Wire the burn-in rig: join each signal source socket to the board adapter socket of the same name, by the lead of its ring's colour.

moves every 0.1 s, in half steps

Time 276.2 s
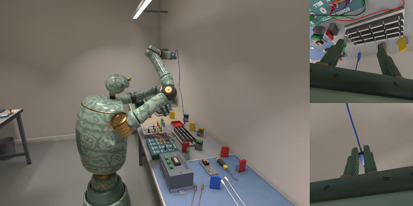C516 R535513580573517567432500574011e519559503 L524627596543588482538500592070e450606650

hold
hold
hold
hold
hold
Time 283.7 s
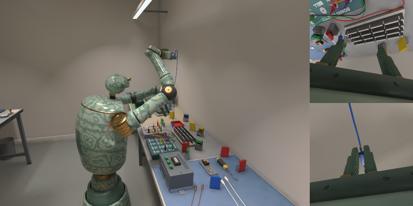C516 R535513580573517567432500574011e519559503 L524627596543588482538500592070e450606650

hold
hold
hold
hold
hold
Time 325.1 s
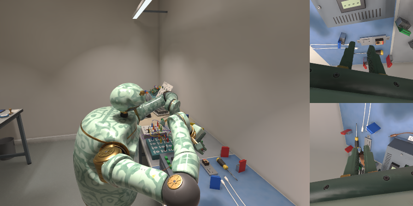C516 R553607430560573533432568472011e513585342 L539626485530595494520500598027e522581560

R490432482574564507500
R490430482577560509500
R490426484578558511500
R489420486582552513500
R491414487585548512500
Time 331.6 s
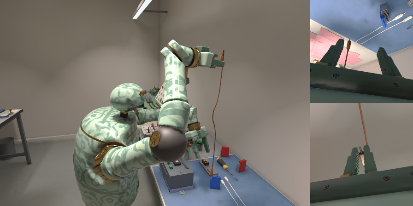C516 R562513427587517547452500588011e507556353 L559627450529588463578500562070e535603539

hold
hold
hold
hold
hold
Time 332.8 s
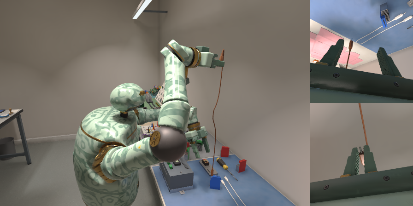C516 R562513427587517547452500588011e507556353 L559627450529588463578500562070e535603539

L501524474497500501480
L503548449495502502500
L506552443496502500500
L504542453496502500500
L501522474
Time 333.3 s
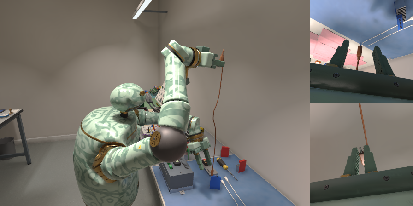C516 R562513427587517547452500588011e507556353 L560638439527587459579504561050e537611530

L499506493
hold
hold
L515508487500500500484
L528514473
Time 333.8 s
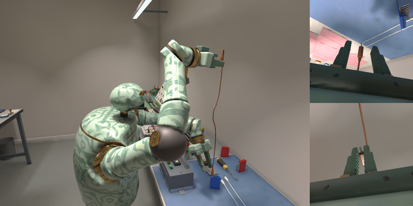C516 R562513427587517547452500588011e507556353 L562640437527587459579504561034e537612529

L527512470
L521506477
L510500487
hold
L500498500
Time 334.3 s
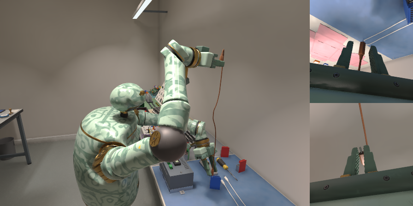C516 R562513427587517547452500588011e507556353 L566641432527587459579504561034e537613523

L500500500500500500466
hold
hold
hold
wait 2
R499514487498496504500 L502492521500496500500
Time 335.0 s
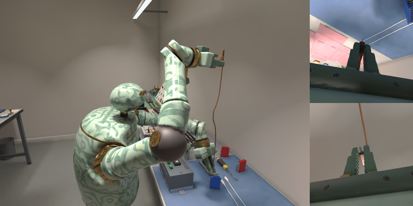C516 R562513427586518547452500588011e507556353 L566641433527587459579504561010e537613523

R499528473497490507500 L504482544502490501500e499492532
R501540459494482513500 L508474565504484502500
R502546452493478516500 L509468581504480502500
R499552453493476516500 L510466590503480503500
R498556462490476517500 L510466594503480503500
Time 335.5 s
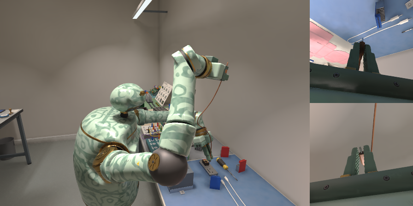C516 R562526416573531561437498578011e506566344 L568633453532588466568504573010e536608537

R500562471490476517500 L511464593504478502500
R498568479492476518500 L510464594504478502500
R495570487493476516500 L509466592504478502500
R493572497493474516500 L511464593504478502500e472476558
R491576505492474518500 L511464593504478502500
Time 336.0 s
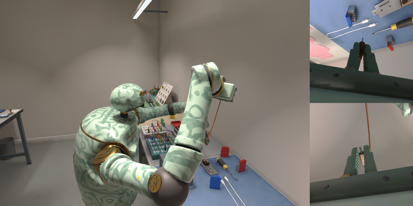C516 R562545412552545573421492561011e506577338 L571624478537590475552502585010e529600554

R492580514492476518500 L511466593502478501500
R488580521493476516500 L511464593502478501500
R485582528493474515500 L509464592503478499500
R484584535493474516500 L509464592503478499500
R484586541493474516500 L511466593503478499500
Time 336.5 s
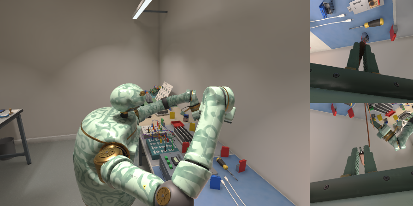C516 R559567419526557578411483542011e510586338 L574615503541590485534501594010e518594568

R482588549493474516500 L510466594501478498500
R482588555493474516500 L509466592501478498500
R480590563495474515500 L510464590501480498500
R479590570495474515500 L510464590502480496500
R480592579495474515500 L509464592502478496500
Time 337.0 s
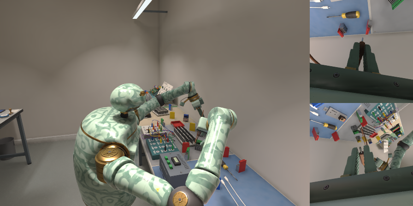C516 R554592436498563578406471520011e518597345 L577605528545589494515500599010e508591577

R481588581495476515500 L510466590502478496500
R483574571494480513500 L508472574501482498500
R490552552497486507500 L506480551501488498500
R494528528 L502488525501494498500
hold
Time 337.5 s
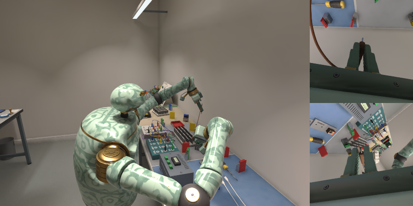C516 R551607450482565574407464509011e526605356 L579600543547588499503499600010e503589580

hold
hold
hold
hold
hold
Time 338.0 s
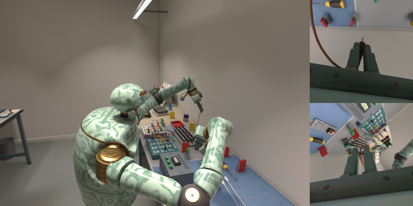C516 R551607450482565574407464509011e525605356 L579600543547588499503499600010e503589580

B499501503
B495505513
B489510527
B483515541
B479520554
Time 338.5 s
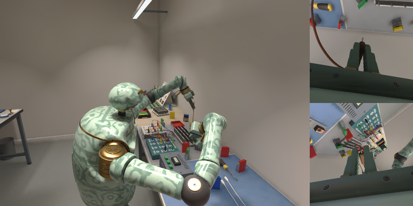C516 R546607466475564572407464500011e528605367 L564600561547588504493499600010e490589589

B475523563
B472525569
L496498500 B471526572
R496498498500500500500 B471526573
B472525569
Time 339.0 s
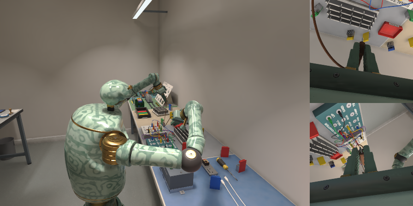C516 R524607508457565563410464476011e533605406 L516600604544588516467500594010e438589611

B474523563
B478520554
B483516543
B488511530
B494505516
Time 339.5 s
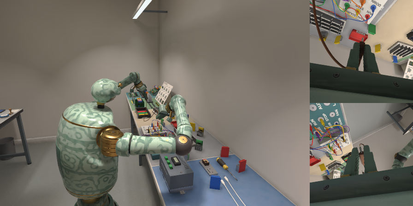C516 R504607531447565555415464461011e529605435 L480600624541588523452500588010e398589618

hold
hold
hold
hold
hold
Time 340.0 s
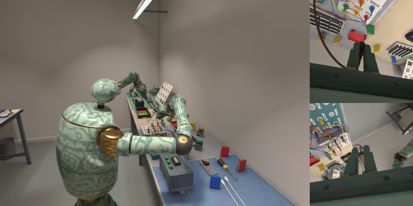C516 R504607530447565555415464461011e529605436 L481600624541588523452499588010e397589618

hold
hold
hold
hold
hold
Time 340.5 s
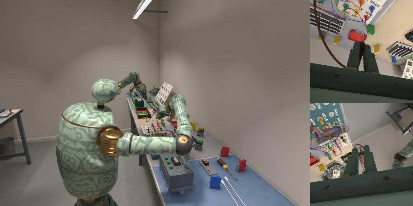C516 R504607530447565555415464461011e529605436 L481600624541588523452499588010e397589618

hold
R498500499 L498506499
R498510499 L500540500
R501520498 L503578499
R501528498502500501500 L504604500
